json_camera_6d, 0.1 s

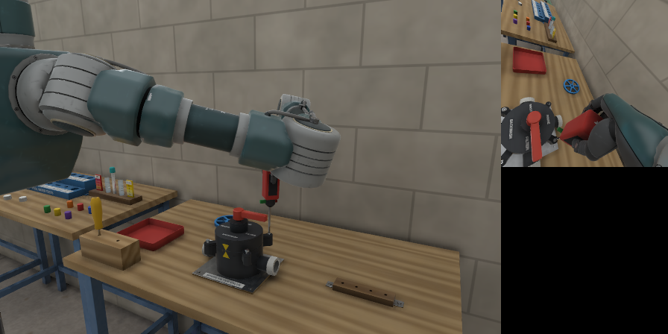R 57 26 986, -3 97 23, -27 -22 94, 36, tips 16 19 124, 21 70 125, 5 70 125, -12 64 121, -28 66 109. Base. Camera 538, -1 -97 -24
{"arm": {"position": [0.057, 0.026, 0.986], "rotation": [-0.963, 0.033, -0.268, -0.268, -0.224, 0.937], "gripper": 0.036, "thumb": [0.016, 0.019, 0.124], "index": [0.021, 0.070, 0.125], "middle": [0.005, 0.070, 0.125], "ring": [-0.012, 0.064, 0.121], "little": [-0.028, 0.066, 0.109]}, "base": [0.000, 0.000, 0.000]}

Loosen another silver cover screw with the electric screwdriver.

{"arm": {"position": [0.056, 0.036, 0.987], "rotation": [-0.962, 0.029, -0.271, -0.271, -0.218, 0.938], "gripper": 0.021, "thumb": [0.016, 0.042, 0.119], "index": [0.020, 0.057, 0.121], "middle": [0.004, 0.064, 0.123], "ring": [-0.013, 0.063, 0.121], "little": [-0.028, 0.066, 0.109]}, "base": [0.000, 0.000, 0.000]}
